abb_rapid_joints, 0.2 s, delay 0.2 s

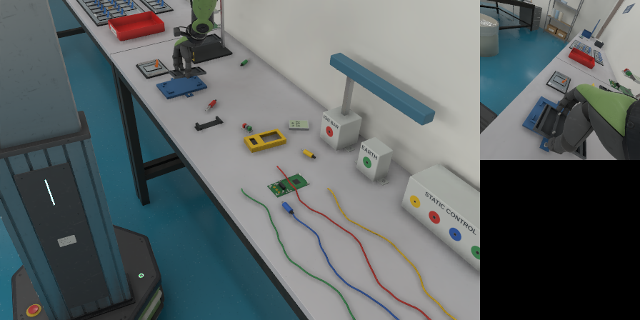R joints -63 72 89 12 71, 184 -473 885, -12 14 -98, 99 10 -11, 53, tips 14 12 124, 24 80 126, 6 80 125, -10 43 56. Torso joints 875. Base. Camera -1160 -117 1635, 71 -30 -64, -39 -92 0
MoveAbsJ [-63.0,71.6,88.8,11.6,71.2], vmax, fine, tool0;
g_MoveTo 52.6;
Set_thumb [14.4,12.3,124.3];
Set_index [23.8,79.6,125.7];
Set_middle [6.0,80.2,125.2];
Set_ring [-10.0,42.8,55.7];
Set_torso [874.8];
Set_base [0.0,0.0,0.0];

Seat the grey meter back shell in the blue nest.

MoveAbsJ [-63.0,71.7,88.9,11.4,71.3], vmax, fine, tool0;
g_MoveTo 38.0;
Set_thumb [15.8,34.5,120.5];
Set_index [22.8,67.1,124.2];
Set_middle [5.7,69.6,123.0];
Set_ring [-9.9,42.8,55.6];
Set_base [0.0,0.0,3.3];
